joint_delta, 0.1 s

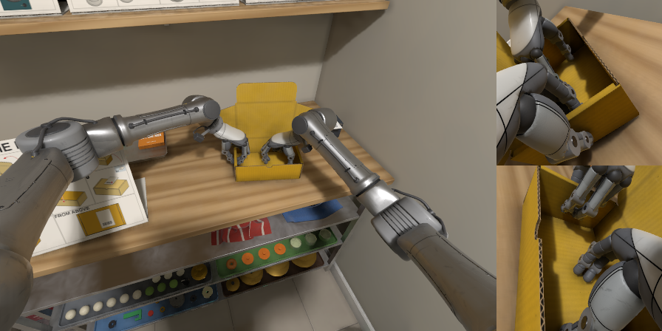R joints 51 19 -32 74 61 -73 -28, 739 -45 18, 1 1 -100, 38 93 1, 65, tips 12 9 133, 26 91 135, 7 90 135, -11 44 69. L joints 67 42 -67 79 101 -55 -40, 718 103 39, 1 0 -100, -16 99 0, 5, tips 17 -39 133, 25 -59 134, 6 -60 133, -11 -47 60. Torso joints 744. Base. Head 5 44. Camera 136 7 586, 71 6 -70, 9 -100 0

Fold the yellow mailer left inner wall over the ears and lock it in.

R499499500498502500497499t500502500i500499501m500501501r500500500 L501501504496507493501495t500495498i500502499m500502499r500500501 B500500500
